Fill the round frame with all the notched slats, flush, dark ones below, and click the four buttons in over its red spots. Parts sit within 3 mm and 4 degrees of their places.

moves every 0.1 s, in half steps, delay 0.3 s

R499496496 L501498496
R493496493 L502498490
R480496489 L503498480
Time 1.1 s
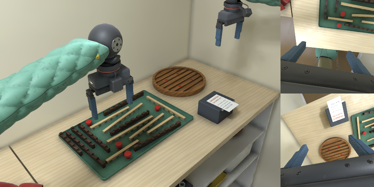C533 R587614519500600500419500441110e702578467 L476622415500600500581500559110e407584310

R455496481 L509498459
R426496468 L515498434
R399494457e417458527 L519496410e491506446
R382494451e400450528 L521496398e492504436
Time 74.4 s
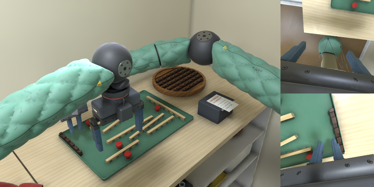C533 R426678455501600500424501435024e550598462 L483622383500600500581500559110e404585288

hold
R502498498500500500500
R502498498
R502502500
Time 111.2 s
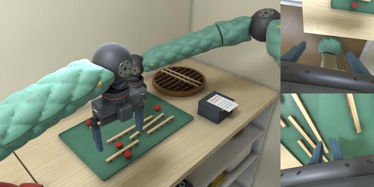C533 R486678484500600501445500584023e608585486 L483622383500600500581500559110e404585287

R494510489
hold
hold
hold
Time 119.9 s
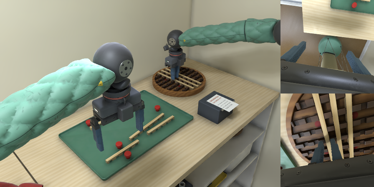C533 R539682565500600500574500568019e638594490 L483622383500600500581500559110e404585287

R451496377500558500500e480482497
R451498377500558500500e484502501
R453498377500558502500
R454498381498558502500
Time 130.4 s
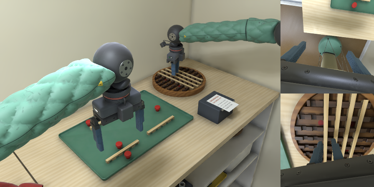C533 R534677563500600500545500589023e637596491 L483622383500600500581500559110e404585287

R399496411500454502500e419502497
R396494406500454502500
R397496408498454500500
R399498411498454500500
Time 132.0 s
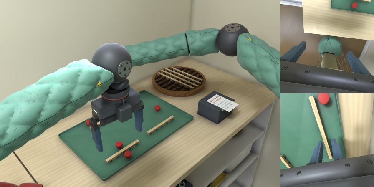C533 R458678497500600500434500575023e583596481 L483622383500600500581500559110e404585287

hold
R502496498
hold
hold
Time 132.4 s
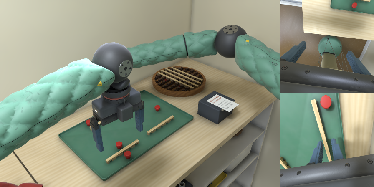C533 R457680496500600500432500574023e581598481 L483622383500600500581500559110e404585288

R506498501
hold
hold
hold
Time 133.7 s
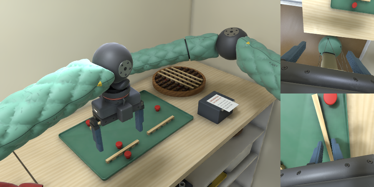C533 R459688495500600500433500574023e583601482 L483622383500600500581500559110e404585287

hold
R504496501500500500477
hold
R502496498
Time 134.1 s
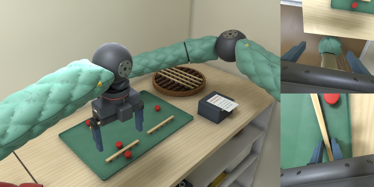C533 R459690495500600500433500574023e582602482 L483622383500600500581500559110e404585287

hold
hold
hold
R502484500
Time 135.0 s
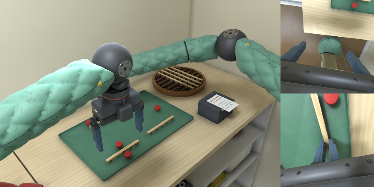C533 R460686495500600500433500574011e584600482 L483622383500600500581500559110e404585287

R596474582500556500500
R600490585500558500500
R598496585500558500500
R598496585500558500500e561504514
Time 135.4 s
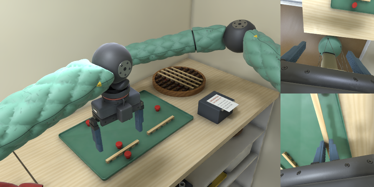C533 R470675504500600500450500587011e596593485 L483622383500600500581500559110e404585288

R598496583500558500500e557502511
R600496585500558500500
R598496583500556500500
R601496587500560500500
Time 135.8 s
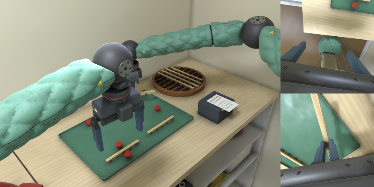C533 R487675519500600500484500599011e608592488 L483622383500600500581500559110e404585287

R598498583500558500500e544510505
R600498585502558498500e538510504
R596498582502556498500e532512503
R591504577500554500500e524516504
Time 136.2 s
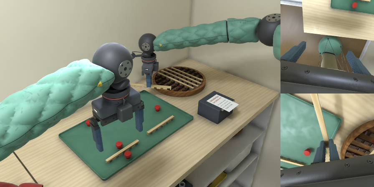C533 R510674539500600500531500595011e626592490 L483622383500600500581500559110e404585287

R573514560500544500500
R557522548500534500500
R527526523
R511522508502506500500
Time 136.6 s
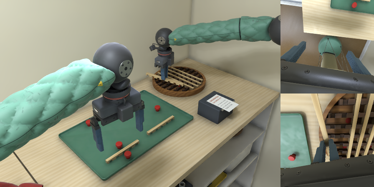C533 R528675556500600500565500576011e636592490 L483622383500600500581500559110e404585287

R501512496
hold
hold
hold
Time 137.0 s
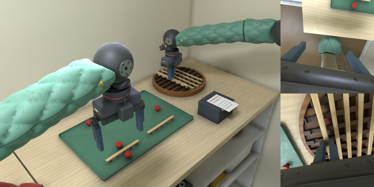C533 R534681561500600500573500568011e637595491 L483622383500600500581500559110e404585287

hold
hold
R498496498
R496496497
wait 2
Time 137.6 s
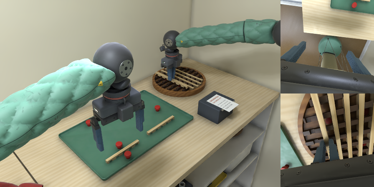C533 R534681560500600500573500569011e637595491 L483622383500600500581500559110e404585287

hold
R502500498
R502504498
R502506498
R501508496
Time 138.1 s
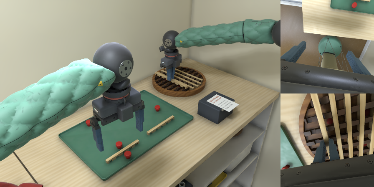C533 R533681560500600500573500569011e637595491 L483622383500600500581500559110e404585287

R501508496
R502508498
R500508498
R500504498
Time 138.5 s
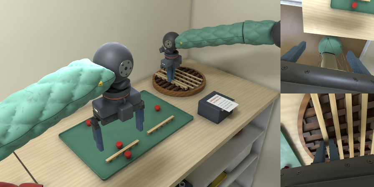C533 R533683560500600500573500569011e637596491 L483622383500600500581500559110e404585287

hold
hold
R500496498
hold
hold
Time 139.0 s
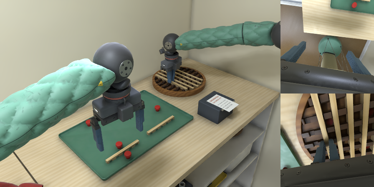C533 R533685560500600500573500569011e636597491 L483622383500600500581500559110e404585287

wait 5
R501496496500500500510
R501496496500500500508
hold
hold
R502494498
R502486500
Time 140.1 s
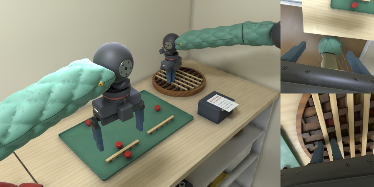C533 R533685560500600500573500569021e636597491 L483622383500600500581500559110e404585287

R499474494500496500500
R493464470500484500500
R487464443500470500504
R483474418500456500500
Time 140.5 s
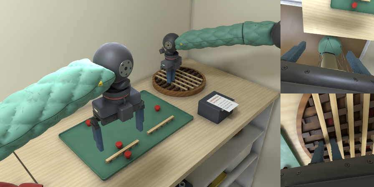C533 R533683560500600500573500569019e637596491 L483622383500600500581500559110e404585287

R476484399500444500500
R474494395500442500500e496494499
R473498392498440500500
R474498395498440500500
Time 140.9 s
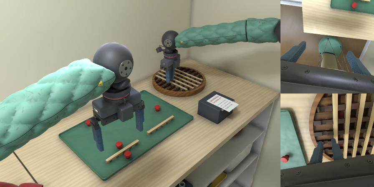C533 R530678548500600501554500584023e641592490 L483622383500600500581500559110e404585287

R475498393498440500500
R473496390500440500500
R473498390500440500500e480498501
R475498393500440500500e471498501
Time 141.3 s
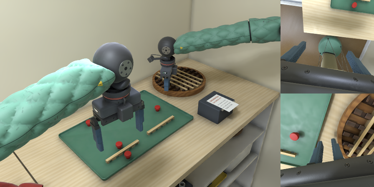C533 R525678526500600500514500599023e643591490 L483622383500600500581500559110e404585287

R474496395498440500500e471500501
R475498393498440500500
R475500401498446500500
R480502414498454500500
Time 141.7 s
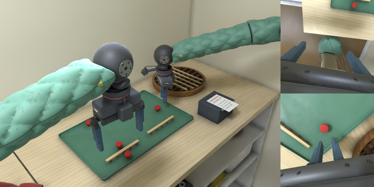C533 R520678507500600501477499597023e642589489 L483622383500600500581500559110e404585287

R485504433500462500500
R493508456500476500500
R497510479500490500500
R501506492498496500500
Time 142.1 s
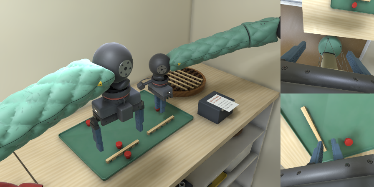C533 R514678485500600500439500579023e636589489 L483622383500600500581500559110e404585287

hold
hold
hold
hold
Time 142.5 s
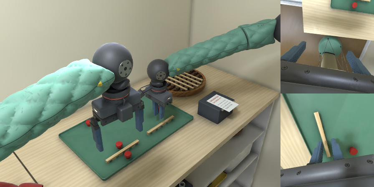C533 R513680481500600500432500574023e635590490 L483622383500600500581500559110e404585287

hold
R504498501
hold
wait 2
R507504495
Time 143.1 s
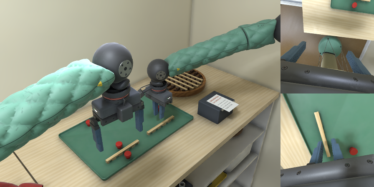C533 R513680481500600500433500574023e635590490 L483622383500600500581500559110e404585287

R509512491e496504501
R512526490
R512532490
R509534491
R507528497
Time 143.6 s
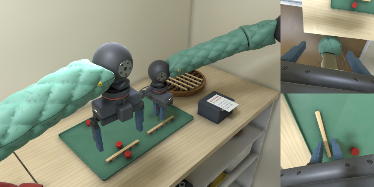C533 R514682480500600500433500574023e635590490 L483622383500600500581500559110e404585287

R504518499
R502510498
hold
hold
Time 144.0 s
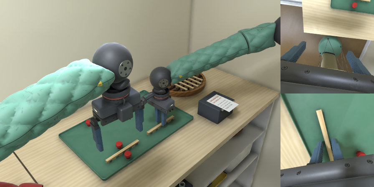C533 R516688479500600500433500574023e635593490 L483622383500600500581500559110e404585287

R502498498500500502477
hold
hold
R502498500
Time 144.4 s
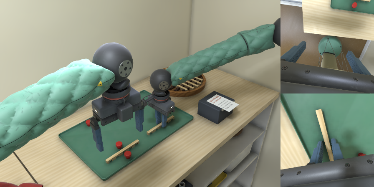C533 R516690479501600500433500574023e635594490 L483622383500600500581500559110e404585287

hold
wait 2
R502484498
R502468500
R505442507502504500500
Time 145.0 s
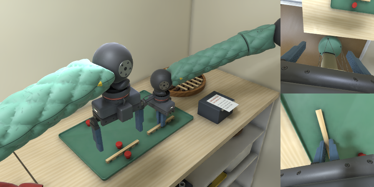C533 R516690479500600500433500574011e636594490 L483622383500600500581500559110e404585287

R513424522500510500500e511470494
R529432559500524500500
R543456596500540500500
R554482616500548500500
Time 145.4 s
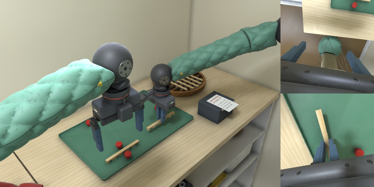C533 R516682480500600500434499575011e637592490 L483622383500600500581500559110e404585287

R557490625500550500500e533510499
R557496623500550500500e529510499
R554496618502550500500e516512501
R554496618502550500500e512516502
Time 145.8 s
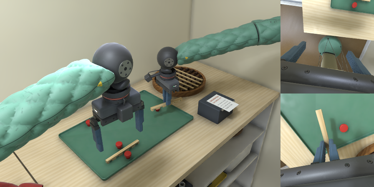C533 R525675500500600500457500590011e646589489 L483622383500600500581500559110e404585287

R554496620502550500500e504514503
R554498618500550500500e497516504
R555498622500552500500e489520506
R554496620502550500500e483518507
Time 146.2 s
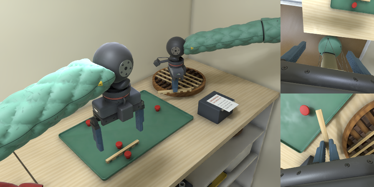C533 R535674525499600500491500600011e654590488 L483622383500600500581500559110e404585287

R554496620502550498500e475516506
R552496618502550498500e464518508
R552496618502550498500e456520509
R552498620502550500500
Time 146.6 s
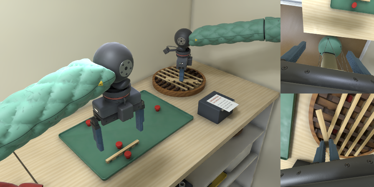C533 R548675553499600499532501595011e655593488 L483622383500600500581500559110e404585287

R550502615502548500500
R541512596502540500500
R531522570502530498500
R517526535502516498500
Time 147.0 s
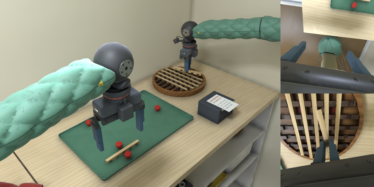C533 R557675575499600499559501581011e651595490 L483622383500600500581500559110e404585287

R505522509
R501512496
R499502496
hold
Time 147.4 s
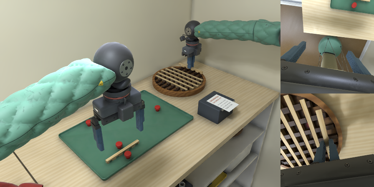C533 R563680588500600500573500568011e644601491 L483622383500600500581500559110e404585287

hold
hold
hold
R499494496
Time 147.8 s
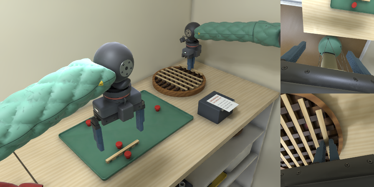C533 R563681588500600500573500569011e644602491 L483622383500600500581500559110e404585287

R497492493
hold
hold
hold
hold
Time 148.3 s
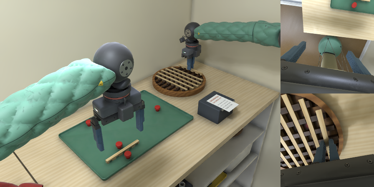C533 R563681587500600500573500569011e644601491 L483622383500600500581500559110e404585287

R500500498
R500506498
R501508496
R501506496
R501506496
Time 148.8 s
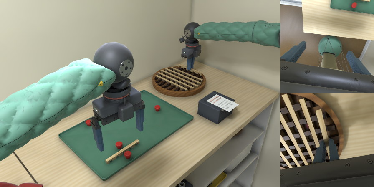C533 R563682587500600500573500569011e644601491 L483622383500600500581500559110e404585287

R501506496
R501504496
R501502496
hold
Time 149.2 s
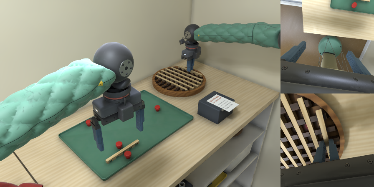C533 R563684587500600500573500569011e644603491 L483622383500600500581500559110e404585287

hold
R501498496500500500510
R501498496500500500508
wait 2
R500488498
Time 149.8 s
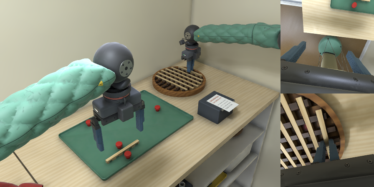C533 R563685587500600500573500569011e644603491 L483622383500600500581500559110e404585287

R500476498
R493466483500496500500
R476460458500490500500e492482497
R459464431500480500504e496480497
